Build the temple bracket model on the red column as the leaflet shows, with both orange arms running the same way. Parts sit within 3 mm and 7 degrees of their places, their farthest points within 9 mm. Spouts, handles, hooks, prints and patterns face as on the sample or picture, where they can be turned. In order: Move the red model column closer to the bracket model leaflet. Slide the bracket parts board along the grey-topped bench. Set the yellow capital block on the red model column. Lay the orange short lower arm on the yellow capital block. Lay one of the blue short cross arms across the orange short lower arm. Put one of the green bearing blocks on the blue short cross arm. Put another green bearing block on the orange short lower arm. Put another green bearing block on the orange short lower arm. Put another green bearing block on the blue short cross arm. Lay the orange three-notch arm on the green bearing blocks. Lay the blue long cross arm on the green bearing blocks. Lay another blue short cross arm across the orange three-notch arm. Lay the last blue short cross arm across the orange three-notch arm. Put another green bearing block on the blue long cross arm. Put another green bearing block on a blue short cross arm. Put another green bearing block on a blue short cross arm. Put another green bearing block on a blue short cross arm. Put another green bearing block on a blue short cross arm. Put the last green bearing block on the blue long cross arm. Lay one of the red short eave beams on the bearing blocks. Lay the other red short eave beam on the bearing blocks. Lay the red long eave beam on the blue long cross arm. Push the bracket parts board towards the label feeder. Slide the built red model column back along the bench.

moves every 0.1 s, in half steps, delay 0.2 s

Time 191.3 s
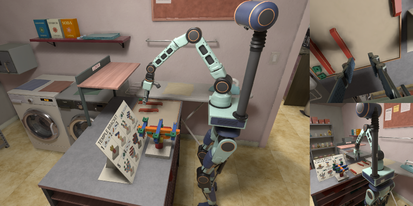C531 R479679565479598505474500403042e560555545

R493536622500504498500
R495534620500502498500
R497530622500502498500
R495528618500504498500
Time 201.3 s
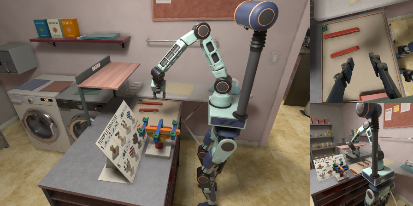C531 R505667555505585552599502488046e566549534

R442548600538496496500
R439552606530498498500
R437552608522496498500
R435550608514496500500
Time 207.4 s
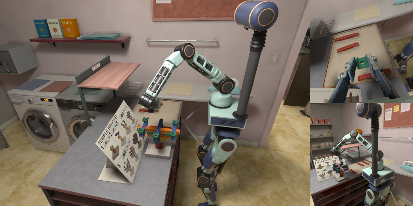C531 R498660508515559579598500481031e541570506

R526498418e508518444
R518500446e510510456
R510502468
R504502486
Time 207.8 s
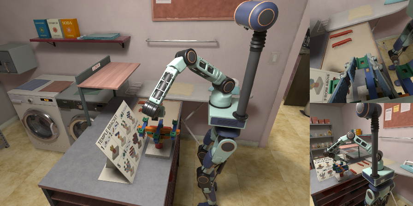C531 R505659487517558579598500479031e541575493

hold
hold
hold
R498506500
R498510500502500500500
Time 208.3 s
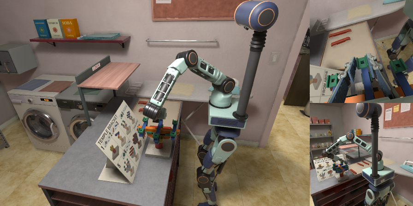C531 R505659485517559579598500479031e542576490

R498514500
R500512500
R500510500
R500508500
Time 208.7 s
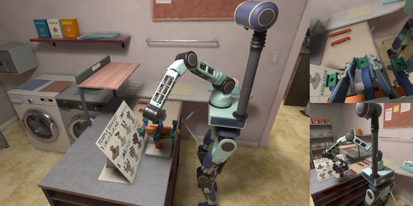C531 R505661485517558580598500479031e541577489

hold
hold
hold
R500500500500500500511
hold
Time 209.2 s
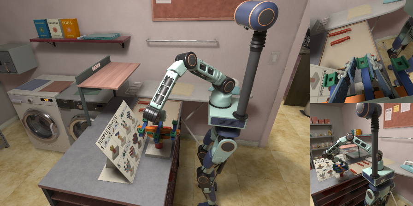C531 R505663485517558580598500479031e541578489

hold
hold
hold
R500498500
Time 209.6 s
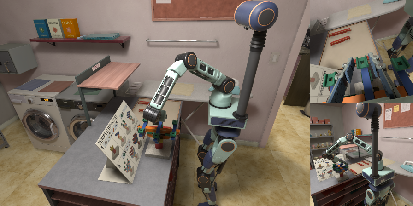C531 R505663485517558580598500479042e541578489

R500492500
R500484500
R498478506
R496476518500500502500
R492484540498502506500
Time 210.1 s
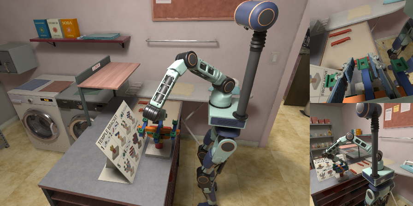C531 R505661485517558580598500479042e541577489

R486502564494506510500
R480518584488514518500
R474532600482524532500
R475540608476532540500
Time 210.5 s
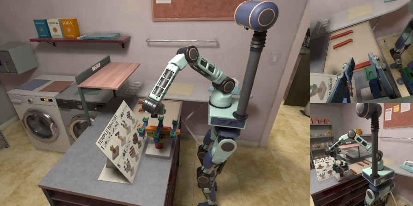C531 R503659495516561577597505476042e543571495

R475546610472538542500
R475548608472542540500
R473550608472544538500
R473548606470544536500
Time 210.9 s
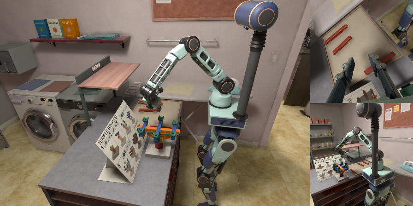C531 R497668519514578561582525449042e548562511

R473548608470546534500
R475550610470548530500e508502584
R473550608468550526500
R473548606468550522500
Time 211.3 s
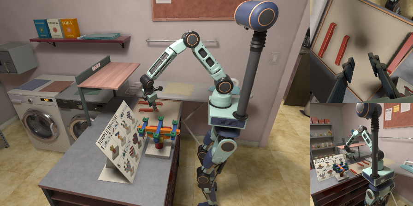C531 R492679543509592538551529419042e552558527

R474548604468550520500
R478544596470546516500
R482536580476538512500
R484526558482530508500
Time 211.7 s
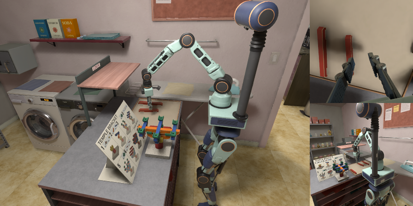C531 R487690566504599513513513402042e551563547

R490518536488518504500
R494510518494510502500
R498504508
hold
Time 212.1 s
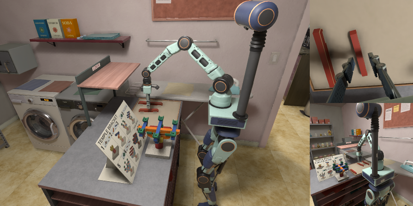C531 R484695576501600501494501400042e551570560

hold
hold
R500508502500500500492
R500518504
R500530504
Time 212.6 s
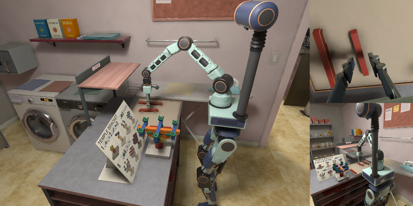C531 R484695577500600500492500400042e551571561

R498536502
R498534500
R500526500
R500516500
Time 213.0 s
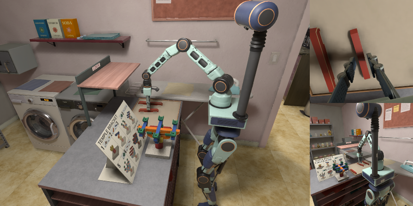C531 R484701578500600500492500400034e549574563

R500510500
hold
hold
hold
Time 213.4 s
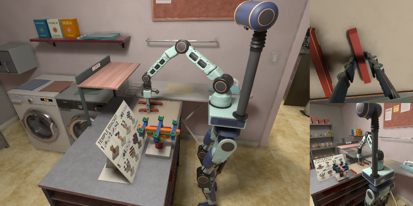C531 R484705578500600500492500400034e547576563

R500500500500500500476
hold
hold
hold
hold
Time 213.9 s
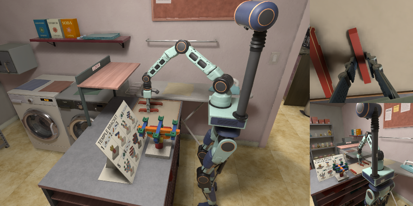C531 R484706578500600500492500400030e547576563

hold
R500492500
R500480500
R504460492
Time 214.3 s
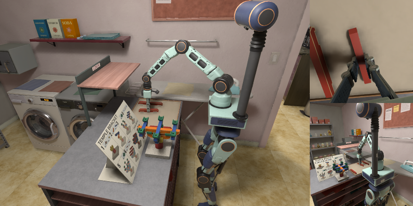C531 R484706578500600500492500400019e547576563

R508440478500496500500
R516424454500490500500
R526416426500482498500
R534420406500474498500e550436458
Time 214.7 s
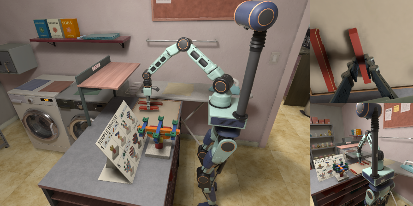C531 R484697576500600500493500400019e551571561

R536430400500466498500
R536438404500462498500
R534444402498460498500
R536446398498460498500
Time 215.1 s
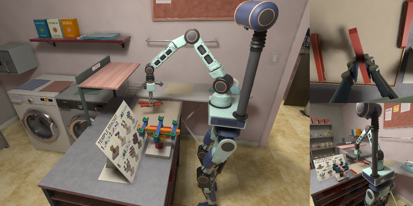C531 R491680558500600501512501401019e561557551

R536448398500462498500
R536450398500462498500
R536454400498462498500
R536456400498462500500
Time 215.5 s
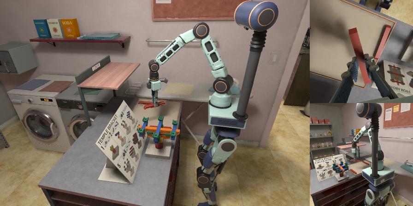C531 R498668536500600501540501408019e571548541

R538458398500462498500
R537460394500462498500
R535464394498462498500
R537470392498460498500
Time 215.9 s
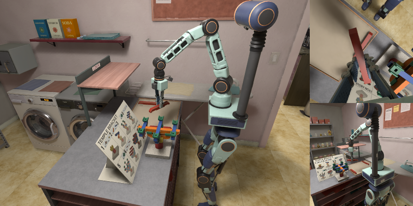C531 R506658514500600501565501424019e579543532

R537476390498460500500
R537484390498462500500
R537496392500462498500
R536510398500464498500
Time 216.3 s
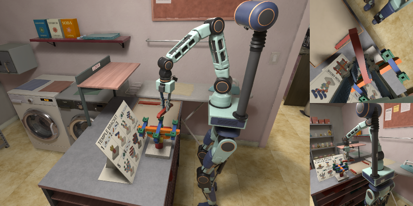C531 R514652490500600501584501446019e584541525

R532522408498468500500e460514490
R524524432498476500500
R516520456498484500500
R506514478498492500500
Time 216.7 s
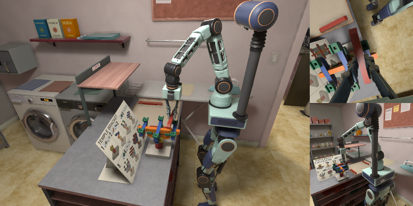C531 R521652470500600502595500468019e578543522

R502506492498496500500
hold
hold
hold
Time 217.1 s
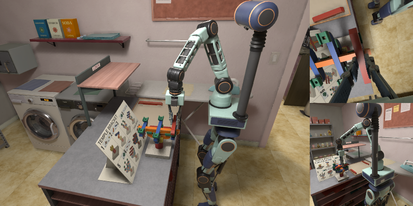C531 R524656462500600501598500478019e574544521

R500508502
R500514502498500498500
R500518500
R500516500
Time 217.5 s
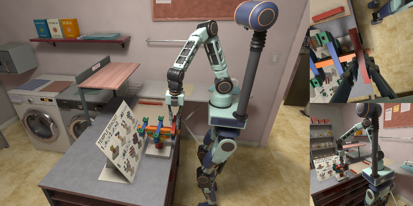C531 R524657462500600500598500478019e573544521

R500516500
R498516502
R492516502
R488514504
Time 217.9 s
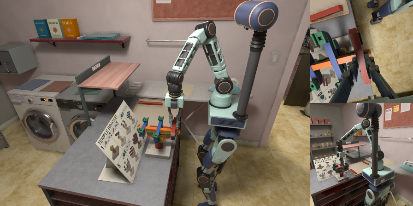C531 R524660462501600500598499479019e571546521

R484514504
R480518506
R482516504
R484516504500500504500
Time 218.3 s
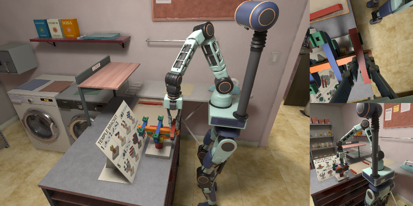C531 R523663462502600499598498479019e568547521

hold
R488514504
R500506500
R512498498
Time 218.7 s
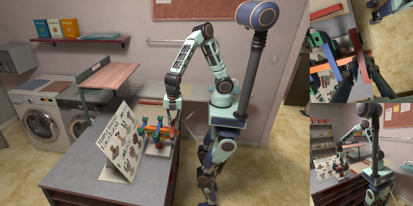C531 R522663462503600499598497479019e567548521

R514496498
hold
hold
hold
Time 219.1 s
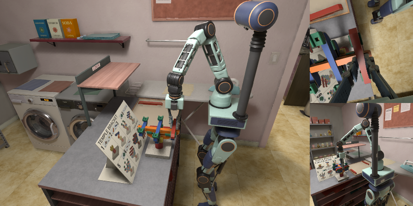C531 R524663462501600499598499479019e570546521

hold
R502500500500500500515
hold
hold
hold
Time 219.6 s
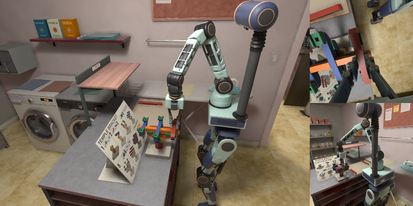C531 R524663462501600499598499479020e570546521

hold
R500498500
R500496500
R500488500
